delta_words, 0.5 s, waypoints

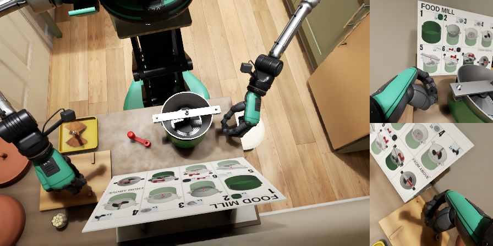R -302 707 107, 1 100 0, 51 -1 -86, 17, tips 15 31 124, 24 63 125, 6 63 125, -10 43 56, -22 42 51. L 134 745 275, -67 72 -20, -27 1 96, 17, tips 15 -31 124, 23 -62 125, 5 -64 124, -10 -43 56, -22 -42 51. Base. Camera 800, 0 93 36, 100 0 0

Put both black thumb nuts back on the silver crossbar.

R right 66 up 81 away 51 ccw 14 tipright 1 close 15t501519494i498490497m500491497r500501500l501499500 L right 3 up 107 near 6 cw 2 tipright 5 close 15t501483495i500505499m500511496r500500500l500500500 B500500500
